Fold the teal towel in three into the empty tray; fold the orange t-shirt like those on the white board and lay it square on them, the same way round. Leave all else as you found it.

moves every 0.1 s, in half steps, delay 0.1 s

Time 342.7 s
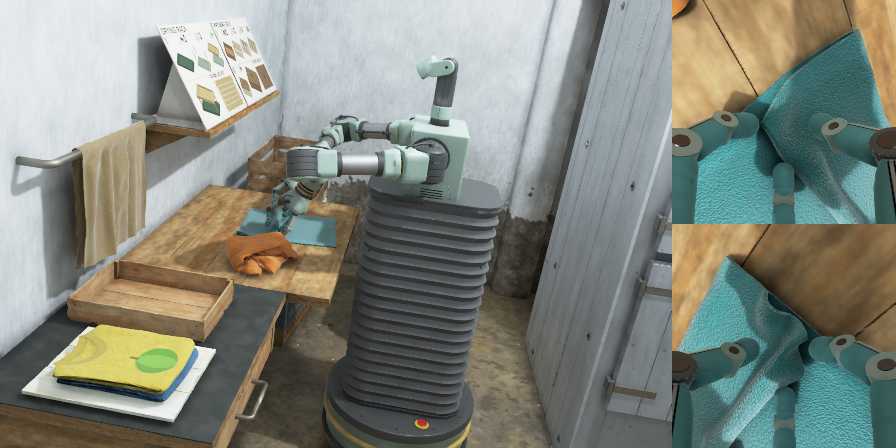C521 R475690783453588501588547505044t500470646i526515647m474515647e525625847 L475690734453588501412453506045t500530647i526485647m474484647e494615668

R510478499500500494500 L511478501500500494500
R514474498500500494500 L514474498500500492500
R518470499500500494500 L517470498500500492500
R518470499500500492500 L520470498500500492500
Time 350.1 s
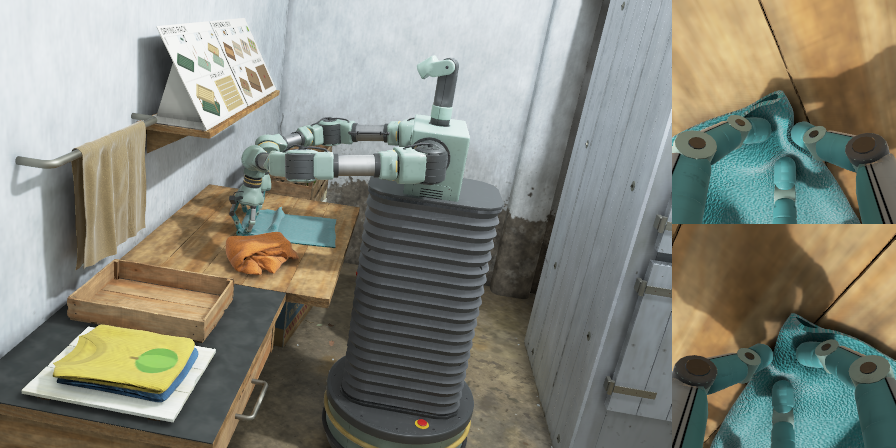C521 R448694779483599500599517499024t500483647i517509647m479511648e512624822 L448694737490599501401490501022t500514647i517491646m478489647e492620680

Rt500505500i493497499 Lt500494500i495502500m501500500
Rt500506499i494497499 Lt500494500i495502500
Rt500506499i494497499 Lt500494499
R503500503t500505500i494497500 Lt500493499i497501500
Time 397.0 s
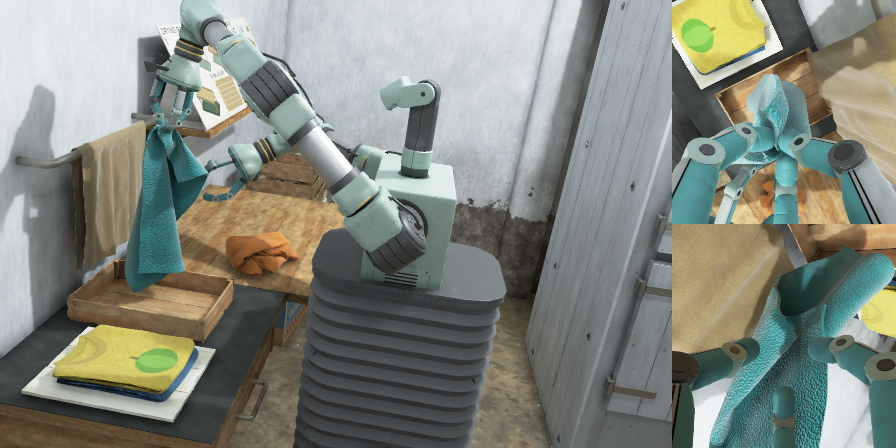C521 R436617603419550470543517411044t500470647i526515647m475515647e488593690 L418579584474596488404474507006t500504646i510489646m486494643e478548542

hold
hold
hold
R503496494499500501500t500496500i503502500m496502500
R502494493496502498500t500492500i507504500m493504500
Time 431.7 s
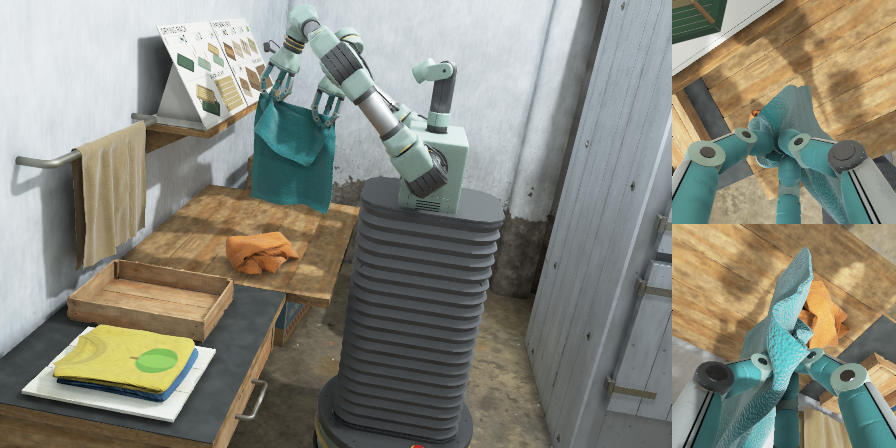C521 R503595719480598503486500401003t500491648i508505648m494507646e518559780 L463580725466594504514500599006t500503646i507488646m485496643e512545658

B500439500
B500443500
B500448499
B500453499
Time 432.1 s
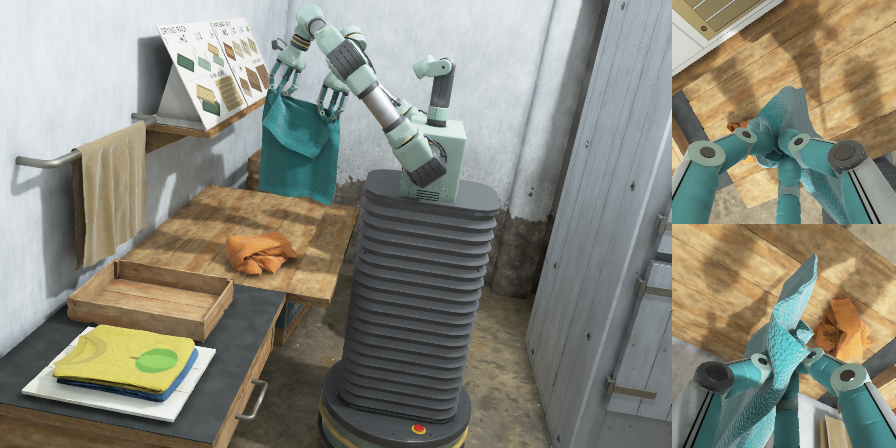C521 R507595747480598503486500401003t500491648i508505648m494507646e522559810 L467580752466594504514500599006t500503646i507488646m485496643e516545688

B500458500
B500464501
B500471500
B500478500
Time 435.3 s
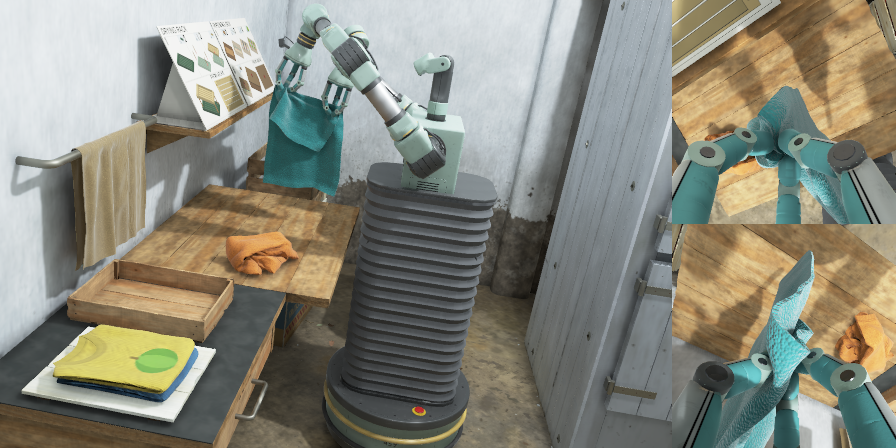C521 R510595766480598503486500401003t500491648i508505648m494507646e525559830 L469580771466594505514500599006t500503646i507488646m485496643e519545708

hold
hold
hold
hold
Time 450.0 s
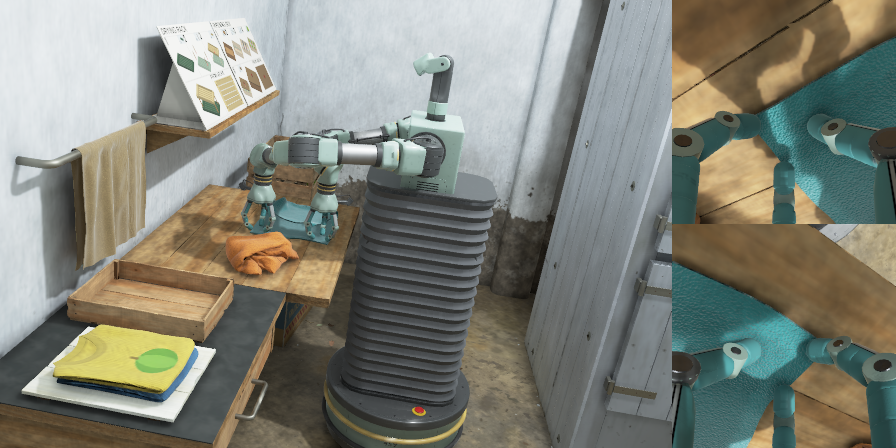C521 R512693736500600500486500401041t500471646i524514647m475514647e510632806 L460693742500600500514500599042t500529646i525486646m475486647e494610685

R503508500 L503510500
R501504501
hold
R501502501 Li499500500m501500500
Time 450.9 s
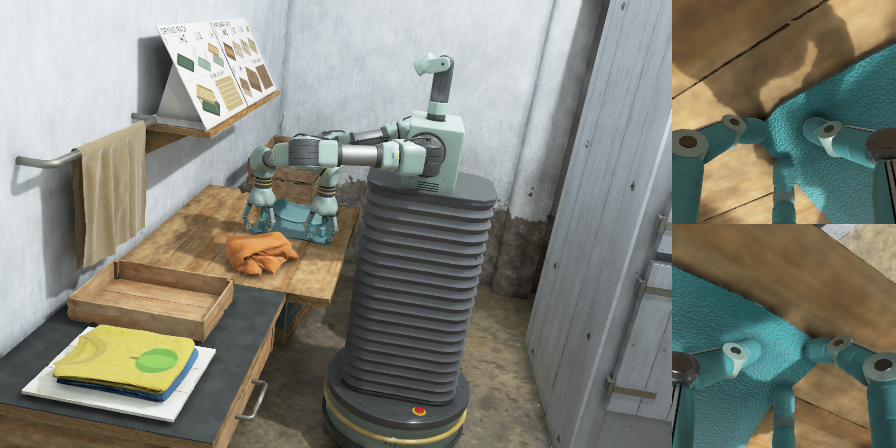C521 R512695736500600500486500401041t500471646i525514646m476514647e510634806 L460695742500600500514500599030t500525645i519489644m480489644e494612685

R500500503 L504498502t500484494i482510491m519511490
Lt500478490i475514484m526515483
R497502503t500505500i496498500m504498500 L506498500t500482491i479512486m521512486
Ri496498500m504497500 L506496500t500485493i484510490m514508492
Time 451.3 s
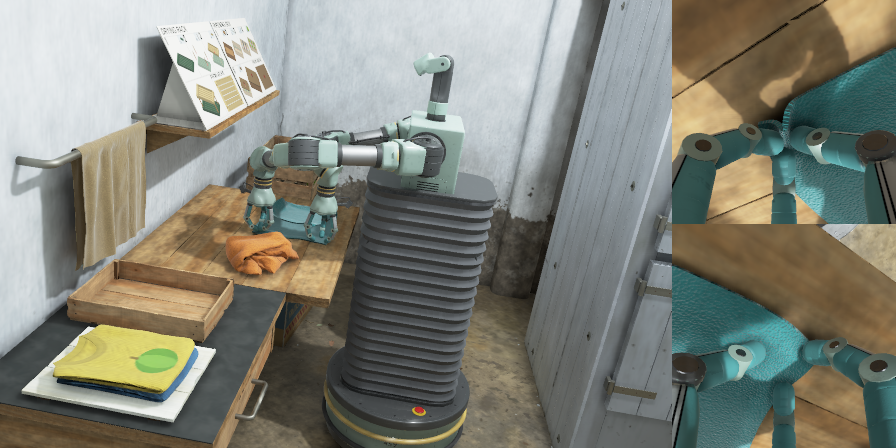C521 R511695736500600500486500401034t500476646i521512646m478513647e510634806 L460695742500600500514500599001t500513641i506496638m496497637e494612685

Rt500505500i496498500m504497500 L506496500
R498500504t500505500i496498500m504497500 L506498500t500484492i482511488m515508490
Rt500505500i496498500m504498500 L506498500t500481490i480512486m517509488
R497502503t500505500i496498500m504498500 L506498500t500480489m518510488
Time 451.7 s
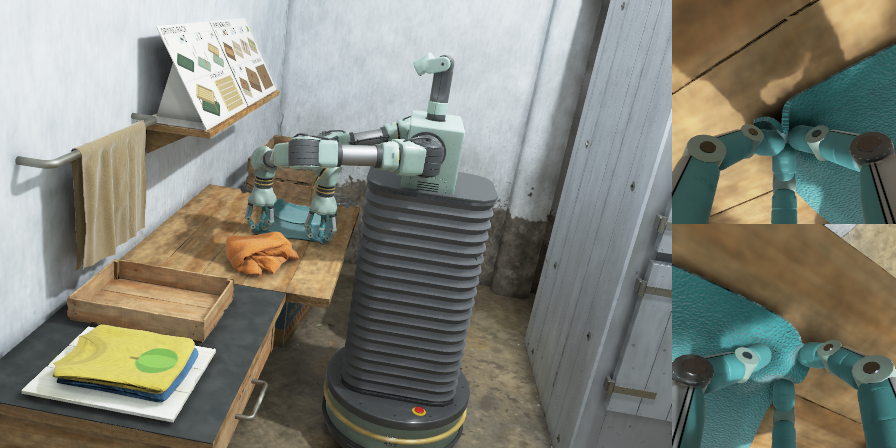C521 R511695736500600500486500401024t500481647i518510646m482510647e510634806 L460695741500600500514500599000t500513643i506496640m496498639e494611684

Rt500505500i496498500m504497500 L506498500i479513485m518510487
R497502503t500505500i496497500m504497500 L506500500t500479488i478514484m519511486
Rt500505500i495497500m504497500 L506500500t500479487i478514483m519511485
R498502504t500506500i495497500m505497500 L506500500i477514482
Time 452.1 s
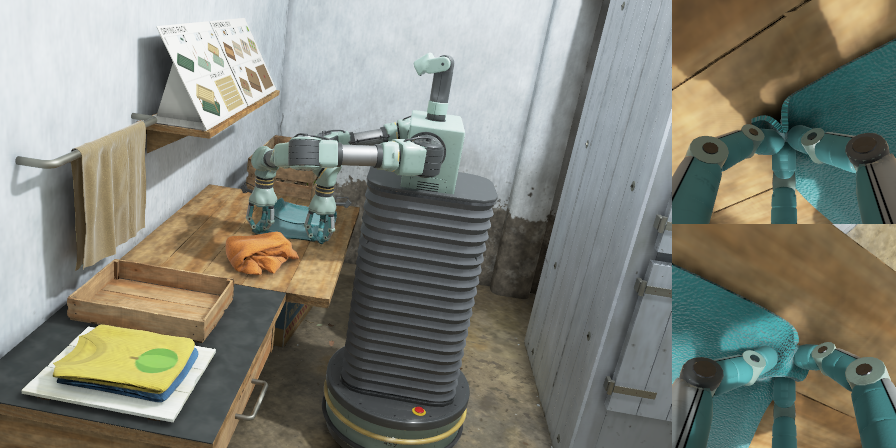C521 R510695736500600500486500401014t500486647i514507647m486508647e510633806 L461695741500600500514500599000t500512644i506495642m497498641e494611684

R498502504t500506500i494497500m505497500 L506500500t500479486m520511483
Rt500501499i494497499m501498499 L506500500
R497504503t500504498i496498498m503497498 L507500502
Rt500515493i484491490m515490491 Lt500479487
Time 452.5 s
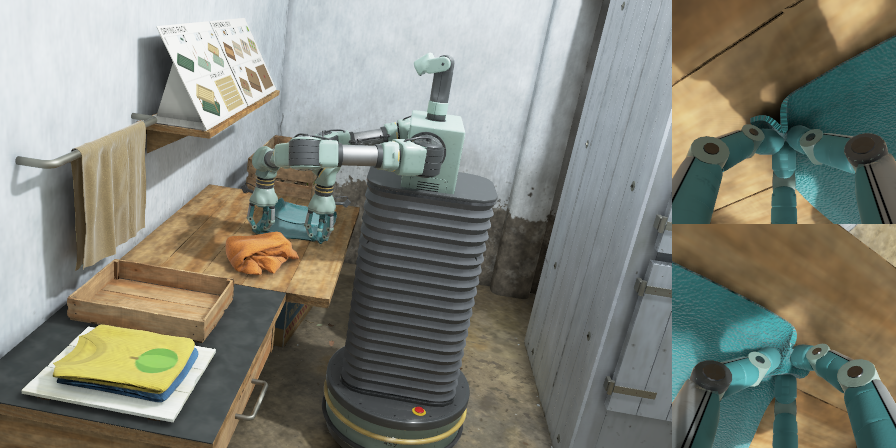C521 R510694736500600500486500401011t500488648i512506649m488508648e510633806 L462695741500600500514500599000t500511644i506495642m497498641e494611683

Rt500524487i473485480m527484482
Rt500529481i466481471m533480473 Li477515481
L503498500
hold
Ri467481472
hold
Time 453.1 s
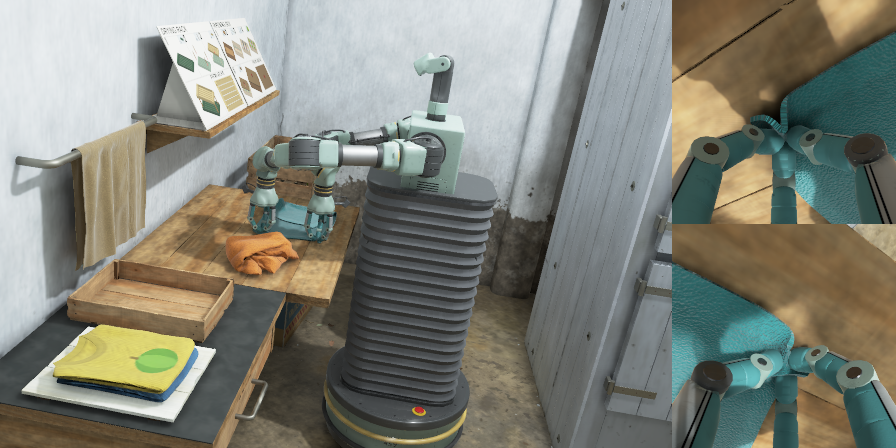C521 R509695736500600500486500401006t500491647i510506647m491508646e510633806 L462695741500600500514500599000t500511644i506495642m497498641e494611683

hold
R503496503 L503494503
R503490503 L504486504
R503478506 L504476507
R504466507 L504464510500500503500
R504456510 L504456513
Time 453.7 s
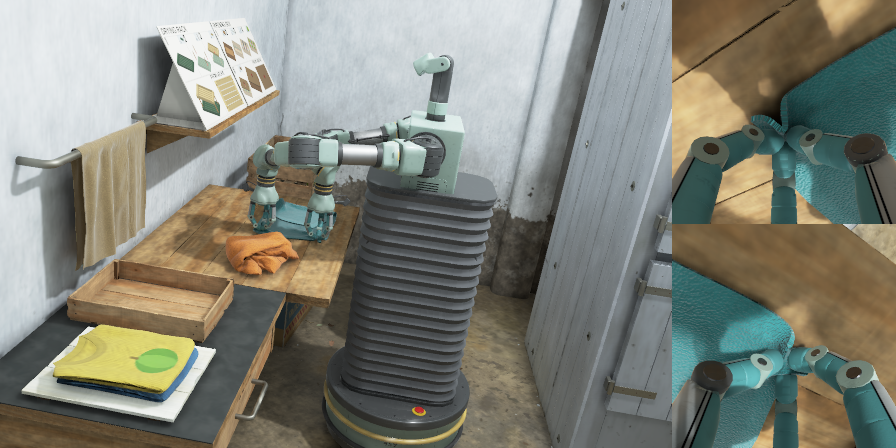C521 R509693737500600500486500401006t500491647i510506647m491508646e510632806 L462693742500600500514500599000t500511644i506495642m497498641e494610683

R504450510 L505450514500500503500
R505448512 L505448514500500503500
R505448512 L504448513500500503500
R504452510 L504450513500500503500
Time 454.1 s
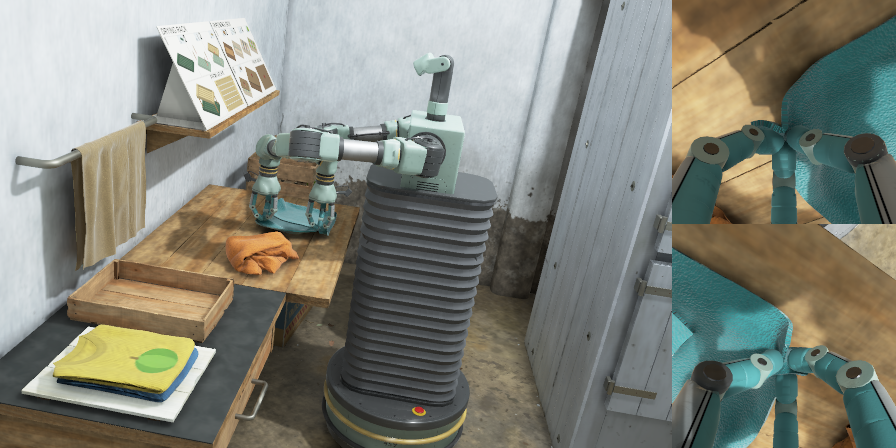C521 R510684738500600500486500401006t500491647i510506647m491508646e509627808 L463685744498600500514500599000t500511644i506495642m497498641e494605684

R504458510 L504456510500500503500
R504466507 L505466509
R503476506 L503476506
R503486503
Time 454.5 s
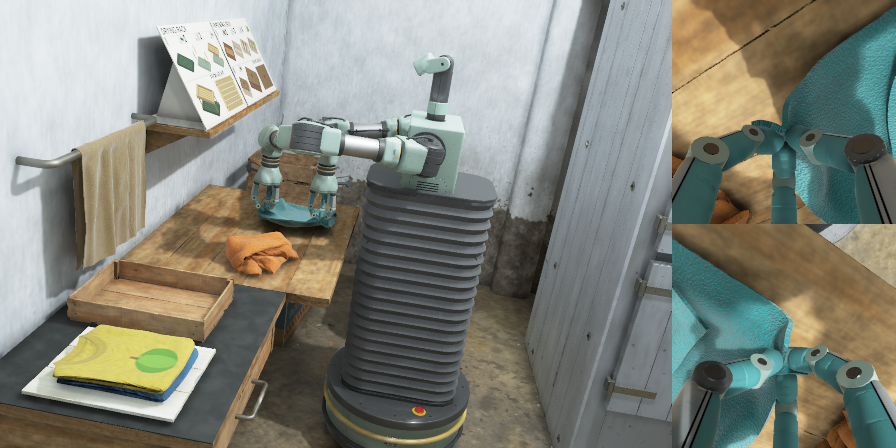C521 R510677740500600500486500401006t500491647i510506647m491508646e508621809 L463677746497600500514500599000t500511644i506495642m497498641e495600684

L503492503
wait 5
L501498501
R503498503 L503498503
hold
hold
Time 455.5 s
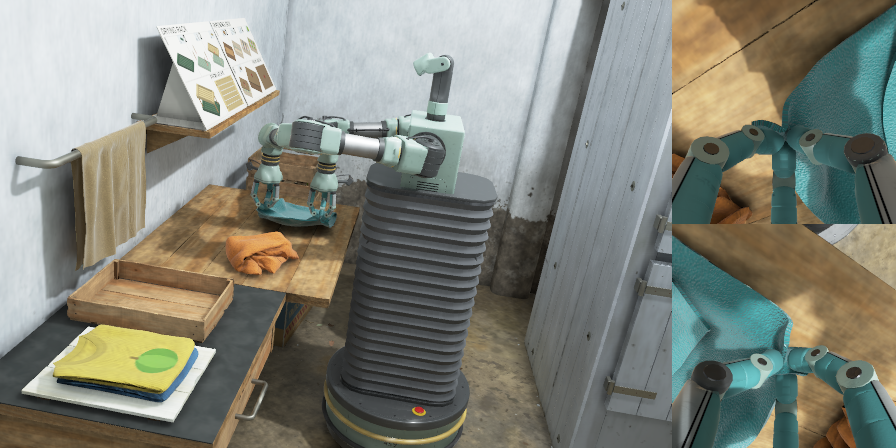C521 R510677740500600500486500401006t500491647i510506647m491508646e508621810 L463677746497600500514500599000t500511644i506495642m497498641e494599684

hold
R505488509 L502488509501500501500
R506478516501500501500 L505478517503500503500
R507466523503500503500 L506466524504500504500
R507460529503500503500 L509460530
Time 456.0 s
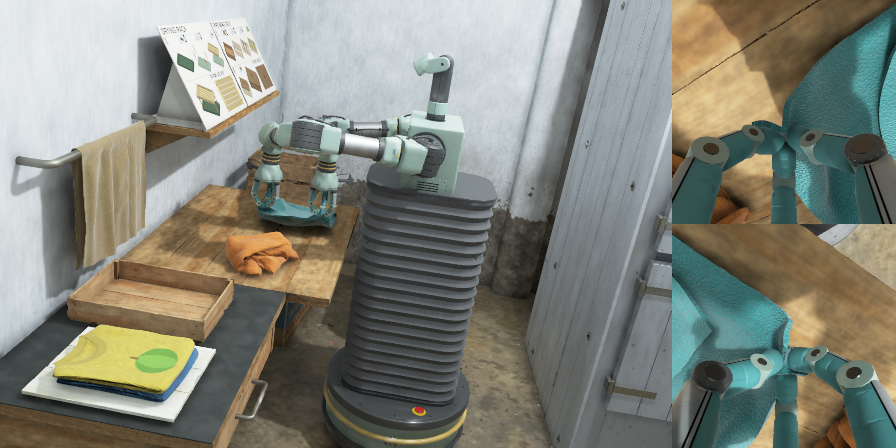C521 R510675741500600501486501401006t500491647i510506647m491508646e507619811 L463675748496600502514499599000t500511644i506495642m497498641e495598685

R510452534506500503500 L510452534504500504500
R511448536506500503500 L510446537504500504500
R512440540506500503500 L510440540507500505500
R514436542506500503500 L511436544507500505500
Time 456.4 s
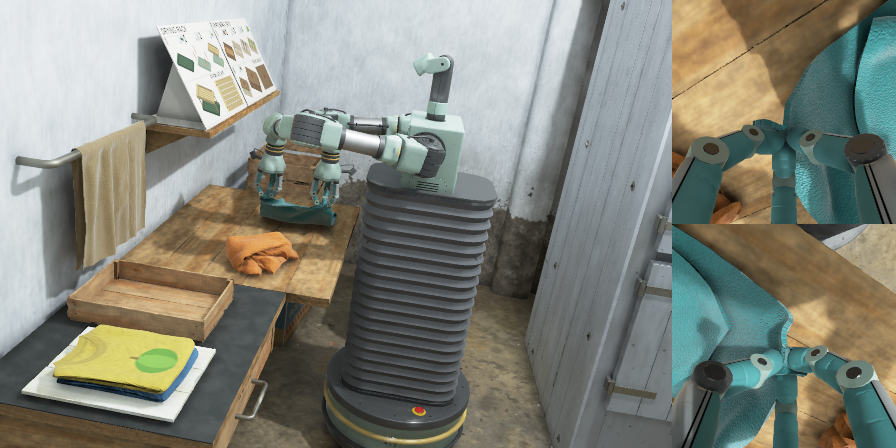C521 R512667747497600504486503401006t500491647i510506647m491508646e507611815 L464667754493600504514497599000t500511644i506495642m497498641e495593688

R515430546507500505500 L513430547507502505500m520511484
R515426549507500505500 L515424552505502506500
R515418552507500505500 L515418552505500506500
R516414553507500505500 L515414554507500507500
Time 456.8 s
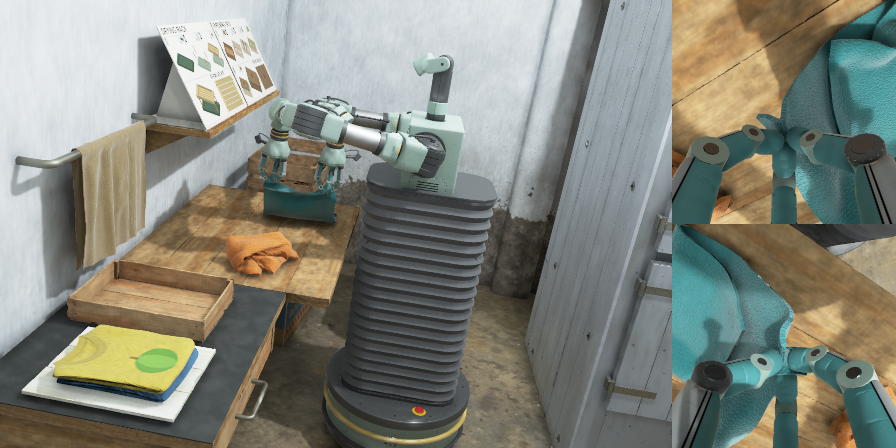C521 R514654756495600507486506401006t500491647i510506647m491508646e508600821 L466654762490599508515493599000t500511644i506495643m497498641e496586693

R517410555510500505500 L515410554510500508500
R517406555510502505500 L516406556510502508500
R517398555513502505500 L517398557511502509500
R517392557513502505500 L519392559511502509500
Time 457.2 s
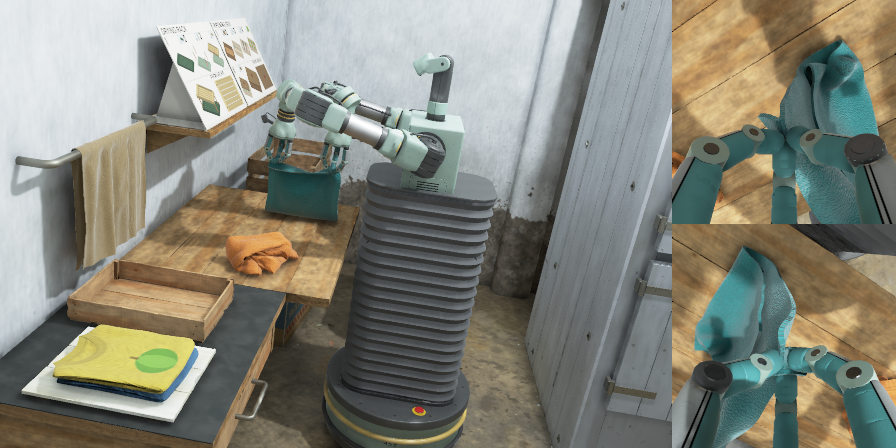C521 R516640764492599512485510402006t500491647i510506647m491508646e510590826 L468640771486598513515489598000t500511645i506495643m497498641e497580696

R519388559513502505500 L519388559514502509500
R519388559513502505500 L519386559514504509500
R519388556513502505500 L520388558512504510500
R517392555513502505500 L519392556512502510500
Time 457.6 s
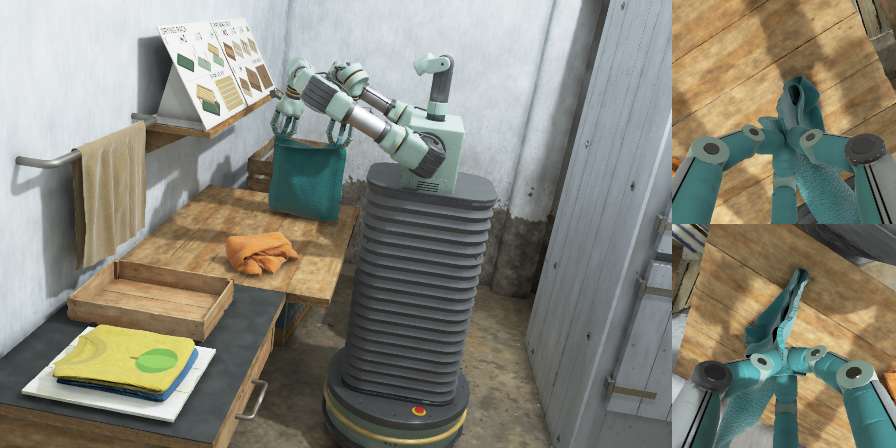C521 R519621775489598519484517403006t500491647i510506647m491508646e518572832 L470621782481596521518483597000t500511645i506495643m497499641e501570702

R518400552513502505500 L518400552512502510500
R516408550511502503500 L515408549512502508500
R515416549510500505500 L513416547510502508500
R512422546508500503500 L512422546508502506500
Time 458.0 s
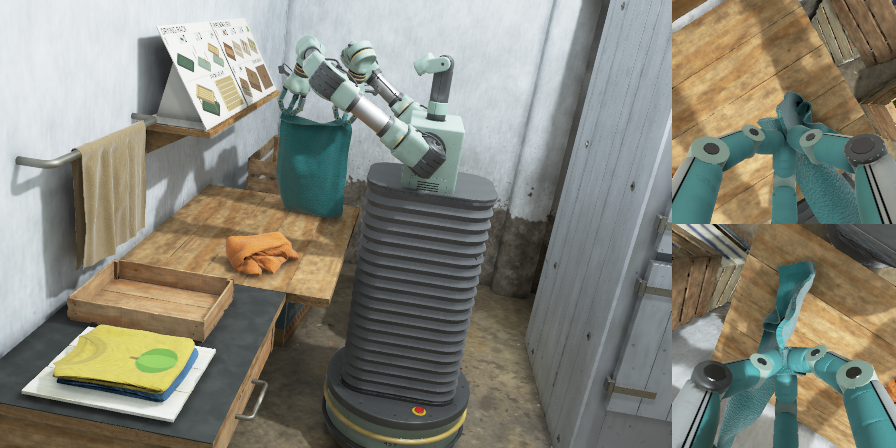C521 R521602785487596526482523404006t500491647i510506647m491508646e530555838 L473602792476593528521477595000t500511645i506495643m497499641e506562709

R512428543e575438526 L512428543505502506500
R512432540506502503500 L512432540504502504500
R511436536506502503500 L511436536504502504500
R510440534506502503500 L511440533506500503500
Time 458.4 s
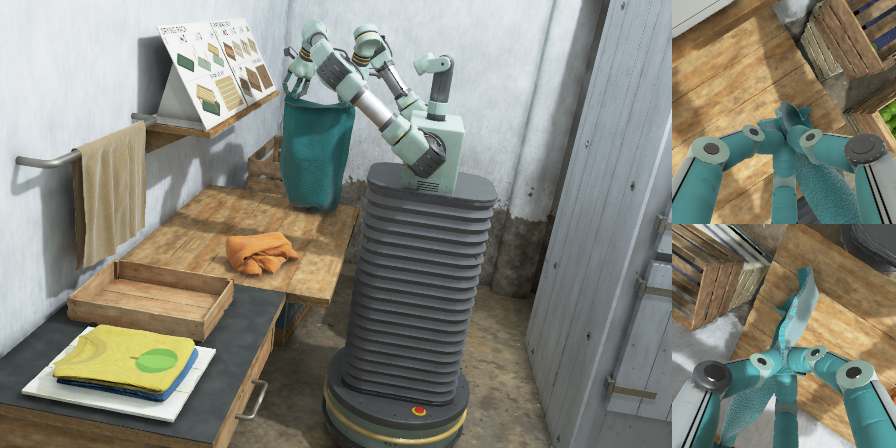C521 R523589793485594529481527405006t500490647i510506647m491507646e544544844 L475589800473591532523474594000t500511645i506495643m497499641e511556717

R509446530 L509446530506500503500
R507452529506500503500 L509452527506500503500
R507458526 L507458526504502504500
R506462522506500503500 L507462523504502504500
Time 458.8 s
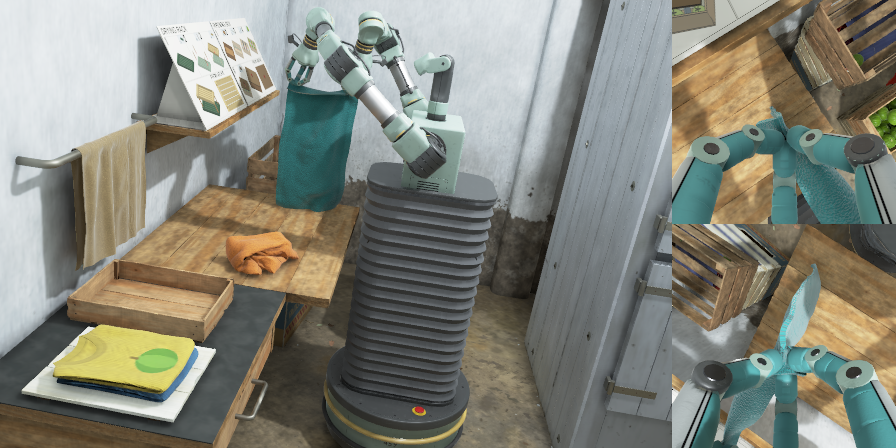C521 R524579800484594532480529406006t500490647i510505647m491507646e554537846 L476580806472590534523472593000t500511645i506495643m497499641e515552724

R508468517504502502500 L506468519
R508472515 L506472516503500503500
R505478512 L505478512503500503500
R504482510503500500500 L505482509
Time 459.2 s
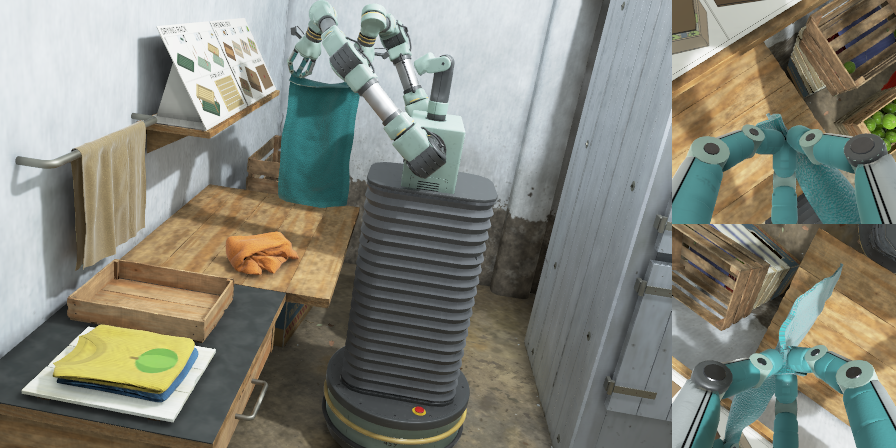C521 R525573804483592534479531407006t500490647i510505647m491507646e562533847 L477573811470588536525471592000t500511645i506495643m497499641e519550731

hold
L503492500
R502496496 L502496496
hold
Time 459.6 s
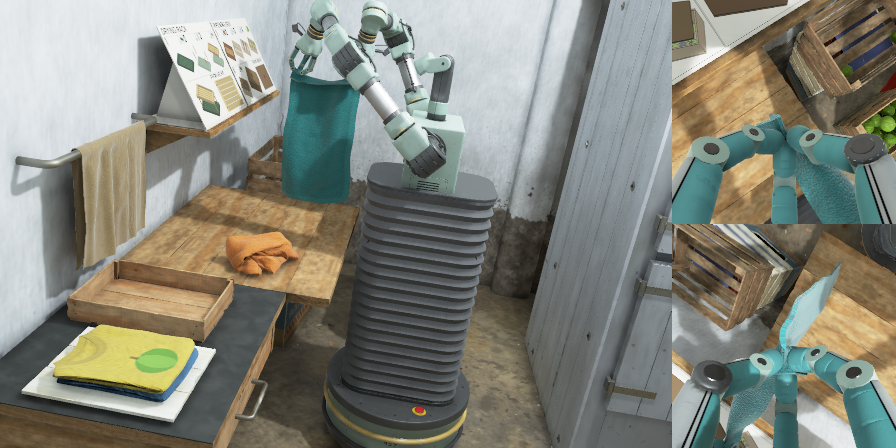C521 R525572805484592535480532407006t500490647i510505647m491507646e564533846 L477572812470588537525470592000t500511645i506495643m497499641e520549732

hold
hold
hold
R504498496 L503496494
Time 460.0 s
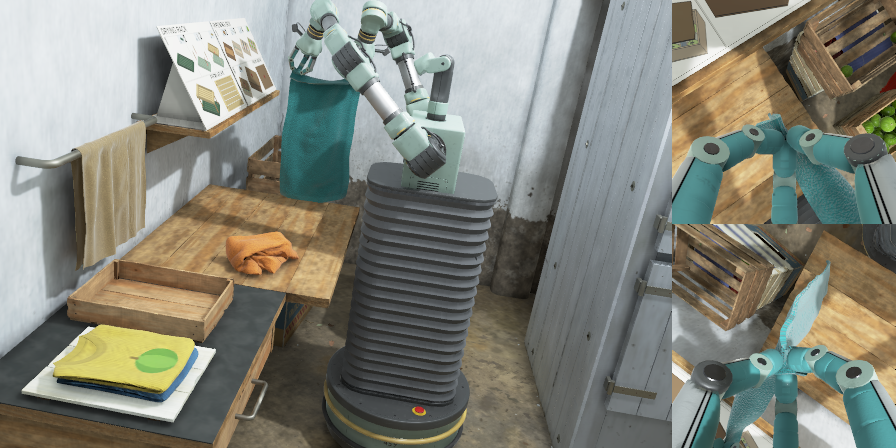C521 R525572805484592535480532407006t500490647i510505647m491507646e564533846 L477572812470588537525470592000t500511645i506495643m497499641e520549732

R503498494
L503496492
L503498494
hold
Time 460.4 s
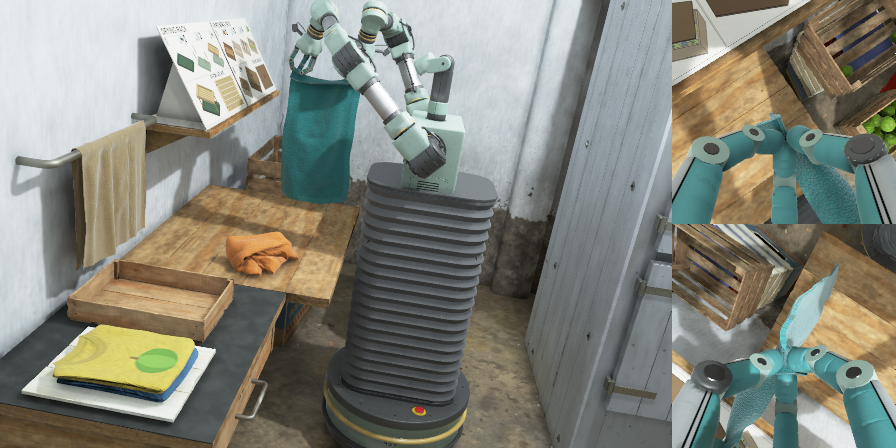C521 R525572805484592535480532407006t500490647i510505647m491507646e564533846 L477572812470588537525470592000t500511645i506495643m497499641e520549731

hold
hold
hold
hold
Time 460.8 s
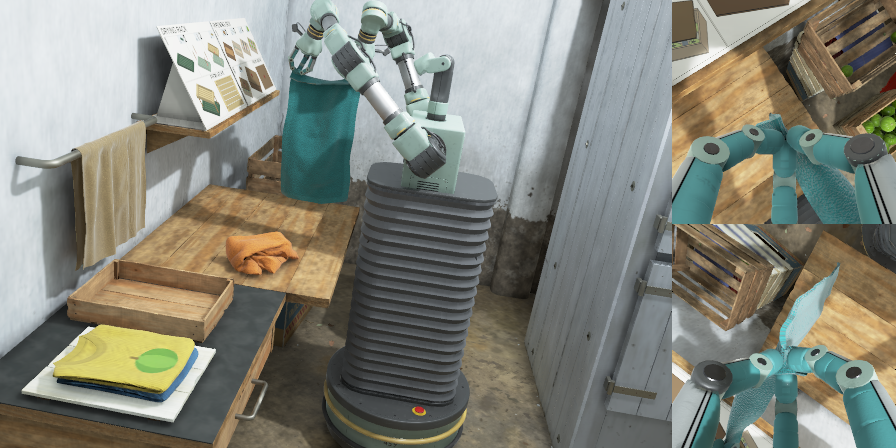C521 R525572805484592535480532407006t500490647i510505647m491507646e564533846 L477572812470588537525470592000t500511645i506495643m497499641e520549731

hold
hold
hold
hold
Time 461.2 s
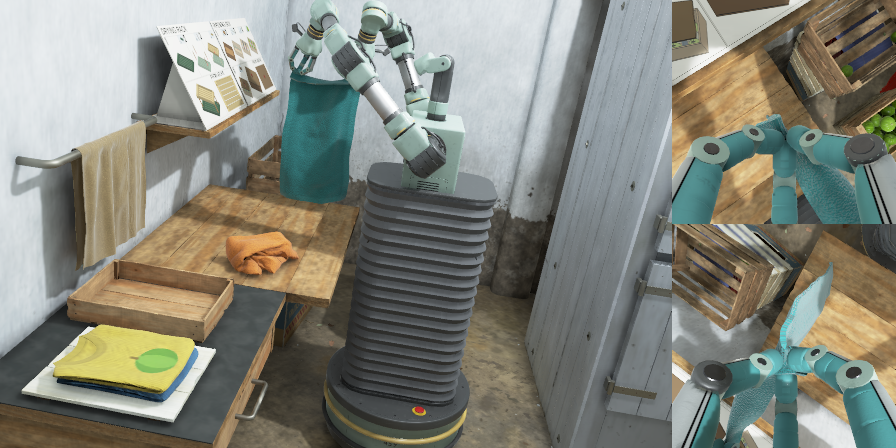C521 R525572805484592535480532407006t500490647i510505647m491507646e564533846 L477572812470588537525470592000t500511645i506495643m497499641e520549731

hold
hold
hold
hold
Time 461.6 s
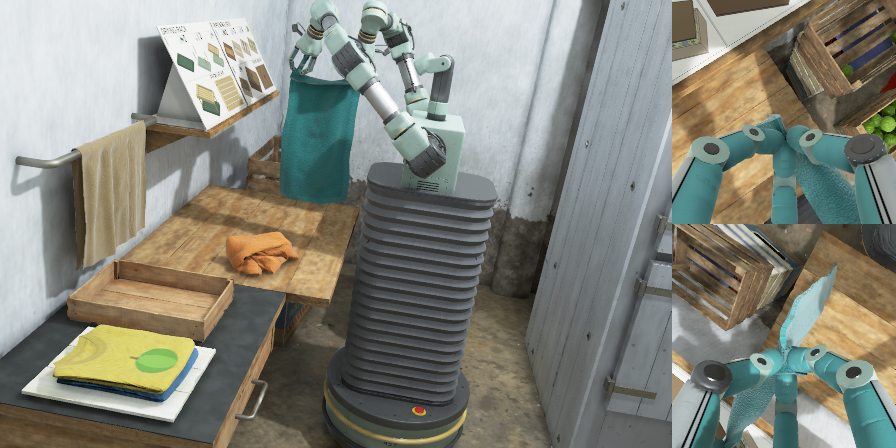C521 R525572805484592535480532407006t500490647i510505647m491507646e564533846 L477572812470588537525470592000t500511645i506495643m497499641e520549731

hold
hold
hold
hold
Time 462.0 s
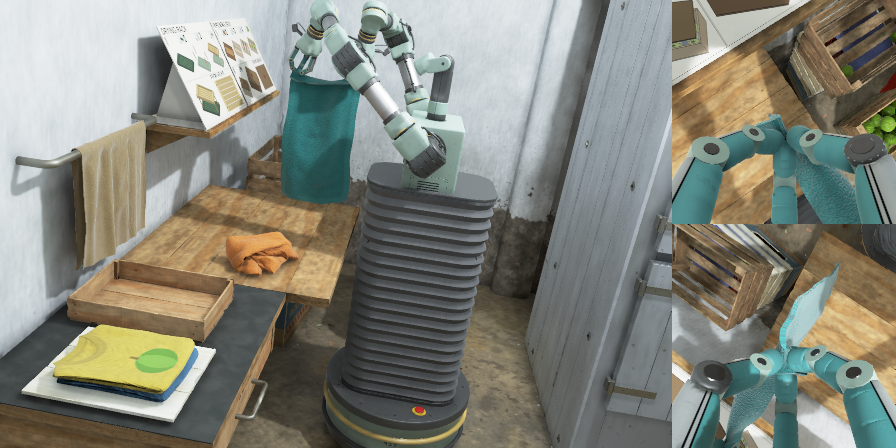C521 R525572805484592535480532407006t500490647i510505647m491507646e564533846 L477572812470588537525470592000t500511645i506495643m497499641e520549731

hold
hold
hold
hold
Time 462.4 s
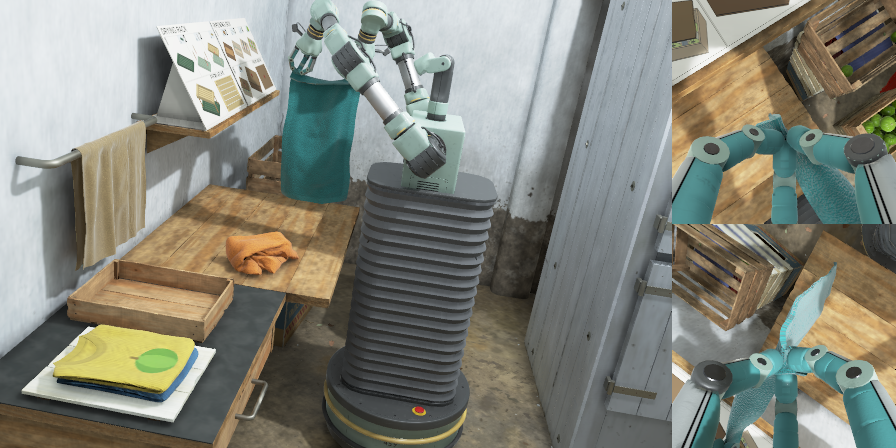C521 R525572805484592535480532407006t500490647i510505647m491507646e564533846 L477572812470588537525470592000t500511645i506495643m497499641e520549731

hold
hold
R503500494499500501500 L502500496
R503504494 L502504496499500499500
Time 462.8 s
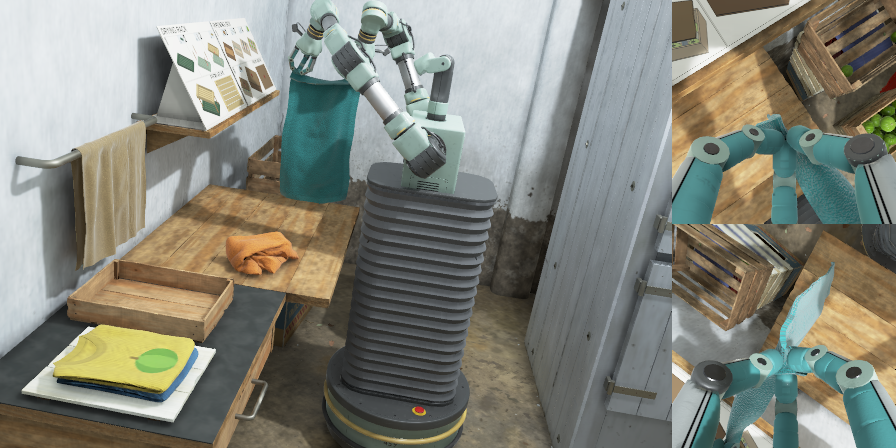C521 R525572805484592535480532407006t500490647i510505647m491507646e563533846 L477572812470588537525470592000t500511645i506495643m497499641e520549731

R502508493497500500500 L502508493
R502510493 L502510493496500498500
R500514492496498498500 L502514490
R501516489 L502516487496498498500
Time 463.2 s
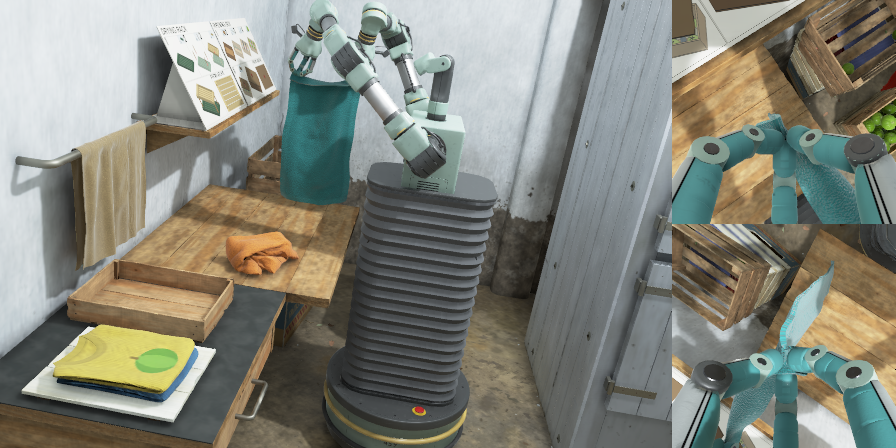C521 R525573804483593534479530407006t500490647i510505647m491507646e562534847 L477573811470589536525471592000t500511645i506495643m497499641e519550731

R501520486496498498500 L502520485496498498500
R501522483496500498500 L501522483496498498500
R500526479494500500500 L500526479494498497500
R500530476494500500500 L498530474494498497500
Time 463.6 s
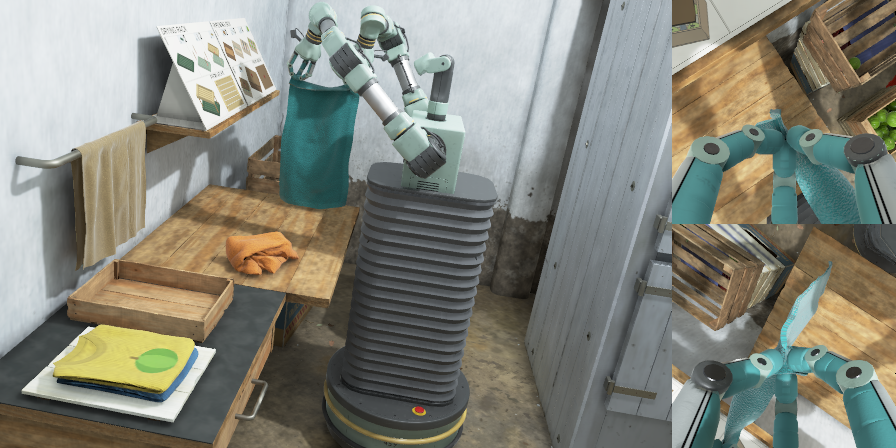C521 R525577802484594531481528406006t500490647i510505647m491507646e558536848 L477577809471590533524473593000t500511645i506495643m497499641e518550729

R497536467493498498500 L499536469493498495500
R497542462492498497500 L497542462492498494500
R494550452492498497500 L494548452490498492500
R493556444492498497500 L491556443490498492500
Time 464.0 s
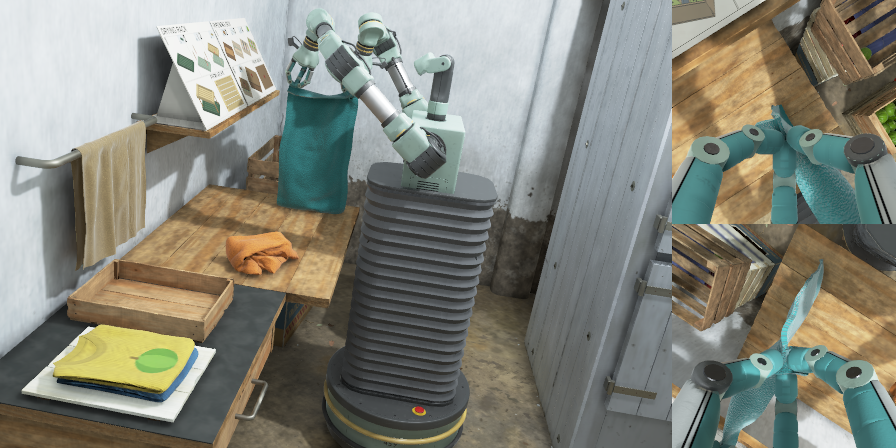C521 R524585797485595526482524405006t500491647i510506647m491508646e547543847 L476585804473592528521477595000t500511644i506495643m497499641e514553723

R489562434490498495500 L490560433490498492500
R489564429489498497500 L490566427490498492500m520511483e466534442
R489568423489498497500 L489568423489496494500
R489570420490498498500 L488570422489496494500
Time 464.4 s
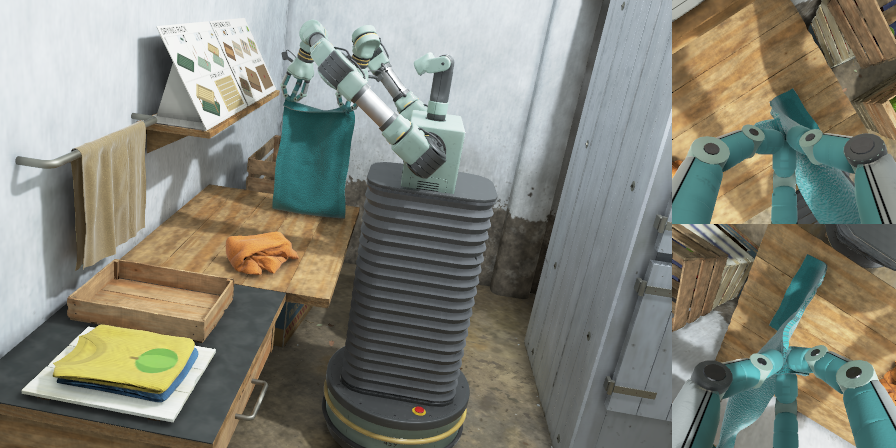C521 R522596785487597521483518403006t500491647i510506647m491508646e534552840 L474596792477595522519482596000t500511644i506495643m497499641e508558712

R489572420489498497500 L488570422489496494500
R489572423489498497500 L489572423490498492500
R489570426490498495500e440570446 L489570426492498494500
R490568430492500497500 L490568430492498494500
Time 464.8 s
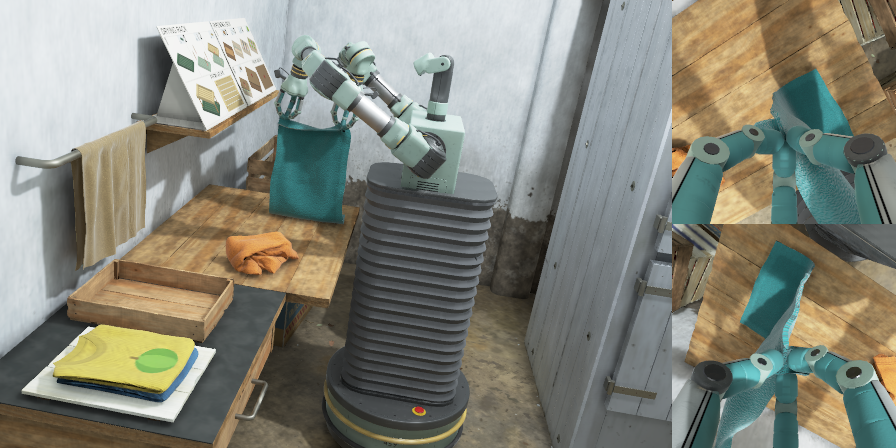C521 R520608772488598515484513402006t500491647i510506647m491508646e525560832 L472608779480597516517487598000t500511644i506495643m497499641e505562704

R490564433492500497500 L490564433492498494500
R491564437492500497500 L492562435492500494500
R491562440 L491560437492500494500
R491562440494500497500 L493560439493500493500
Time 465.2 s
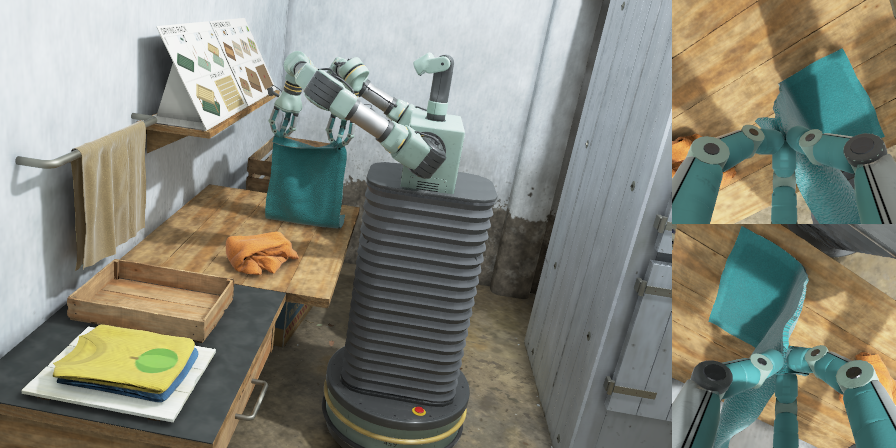C521 R517622758491599510485508402006t500491647i510506647m491508646e515573820 L469622765484598511516492598000t500511644i506495643m497499641e502569692

R491558440494498497500 L493558442495500494500
R493558442494498497500 L491558443495498494500
R493556444494500497500 L493556444495500494500
R494554446494500497500 L493554444495500494500
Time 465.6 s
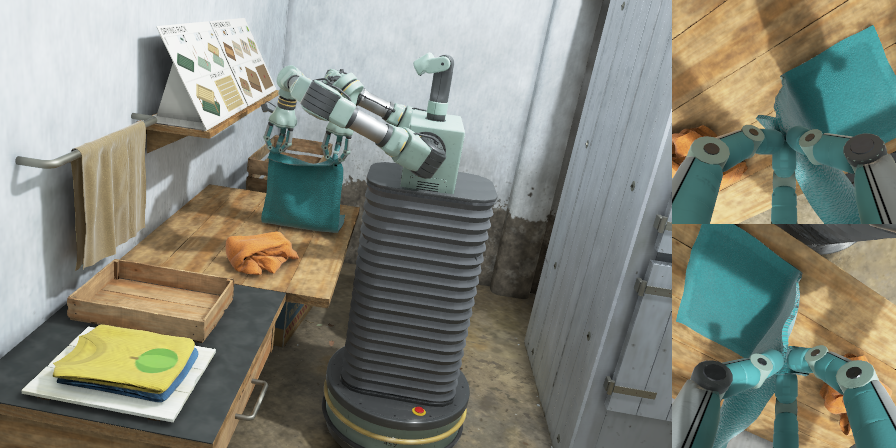C521 R515633747493600507486506401006t500491647i510506647m491508646e511582811 L467633754488599507515494599000t500511644i506495643m497498641e501575684

R492550450493500498500 L494550449495500494500
R494548452 L494548452494498497500
R494546454496500498500 L495546456494498497500
R495544456496500498500 L493544457496500496500
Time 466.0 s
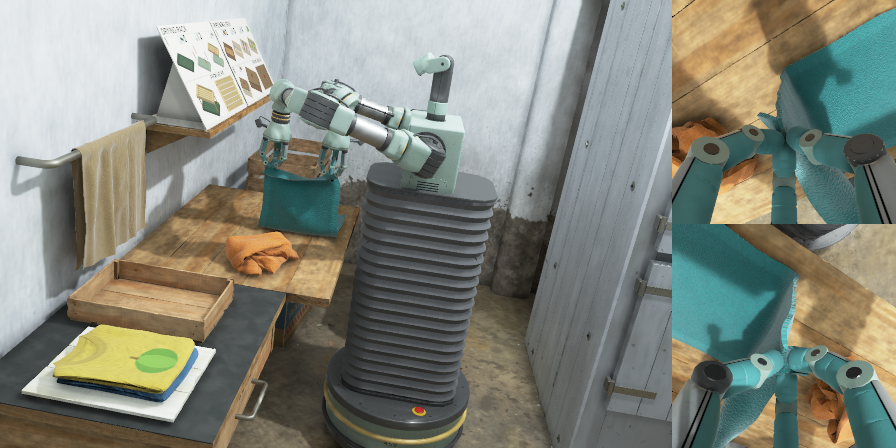C521 R514643738495600504486503401006t500491647i510506647m491508646e510590803 L466643745491600504514497599000t500511644i506495643m497498641e501581678

R496540460494500497500 L495540459496500496500i476515480
R496536463 L495536462496500496500
R497534467496500498500 L497532467
R497528473 L497528473497500497500t500479487
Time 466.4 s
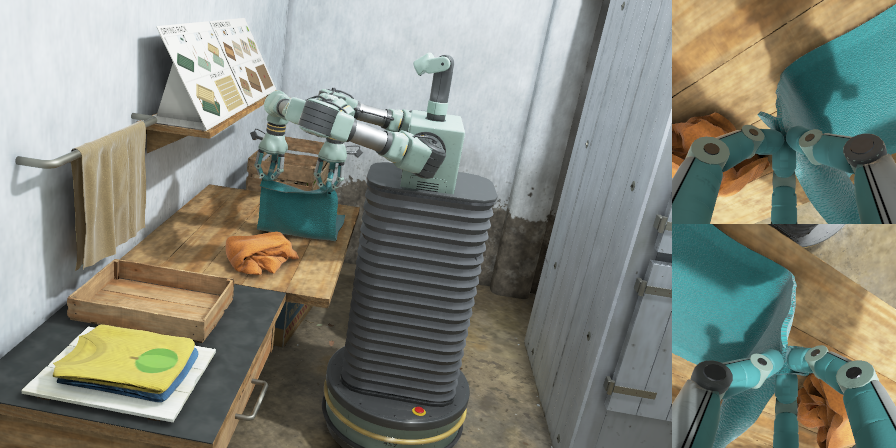C521 R513650731496600502486502401006t500491647i510506647m491508646e509595799 L464650738494600502514499599000t500511644i506495643m497498641e501584675

R498518483497500500500 L499518482
hold
hold
hold
